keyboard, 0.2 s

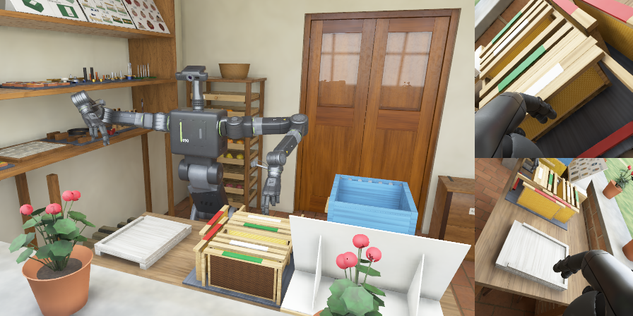R -666 380 1613, 0 100 0, 79 0 -62, 96, tips 15 -12 123, 23 106 124, 6 106 125, -10 40 66, -21 39 60. L 147 628 1399, 8 99 8, 34 -11 93, 91, tips 15 7 124, 23 -97 126, 6 -100 125, -10 -40 67, -21 -39 60. Base. Camera 785, 0 27 96, 100 -1 0

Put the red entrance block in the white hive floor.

L> a17 w3 k1 j2 x21 thumb 0 -8 0 index 1 5 0 middle 0 8 0
